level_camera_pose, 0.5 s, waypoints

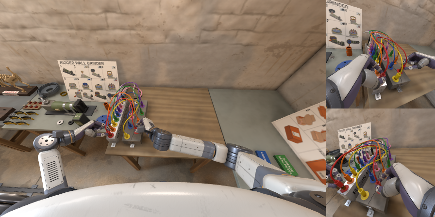R -152 559 298, -74 67 6, 4 -5 100, 2, tips 17 35 124, 16 59 125, 7 45 63, -10 43 56, -22 41 51. L -305 539 266, 78 62 0, -4 4 -100, 3, tips 16 -34 124, 16 -58 125, 7 -46 63, -10 -43 56, -22 -42 51. Base. Head 0 52. Camera 655, 0 78 62, 100 0 0
R462640324426567506504495600002t500500500i500500500m500500500r500500500l500500500 L424635316578562500496504400003t500500500i500500500m500500500r500500500l500500500 B500500500 E500500

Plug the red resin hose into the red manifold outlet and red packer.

R462641325426567506504495600000t501518493i503481492l501499500 L424635316578562500496504400000t502481493i504519492 E499500
